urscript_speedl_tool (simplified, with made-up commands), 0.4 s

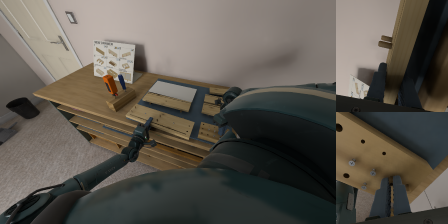R 273 491 332, 6 98 -16, 91 1 42, 6. L -97 503 416, 36 0 93, 0 100 0, 18. Base. Head -40 46. Camera 547, 0 72 70, 100 0 0

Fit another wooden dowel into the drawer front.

right: speedl(in_tool([-0.002, -0.024, -0.081, 0.00, 0.00, 0.00]), a=5)
right: rq_move(255)
left: speedl(in_tool([0.000, 0.000, 0.000, 0.00, 0.00, 0.00]), a=5)
left: rq_move(255)
set_base([0.000, 0.000, 0.000])
set_head([0.00, 0.00])
